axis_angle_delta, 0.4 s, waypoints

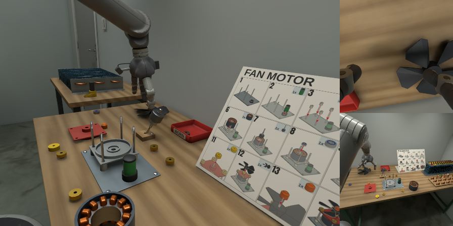R 691 -236 891, 16 -1 -99, 39 92 5, 93, tips 0 -65 176, 30 119 162, 0 51 178, -30 121 160. Camera 223 -852 1111, 66 67 -33, 73 -69 5

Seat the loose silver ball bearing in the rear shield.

position: -3.8 8.8 -0.7; rotation: 0.07 0.11 -0.99 29.1; gripper: 6.1; thumb: 0.0 1.4 0.0; index: 0.0 0.6 -0.6; middle: 0.0 -2.0 -1.8; ring: 0.0 0.5 -0.4
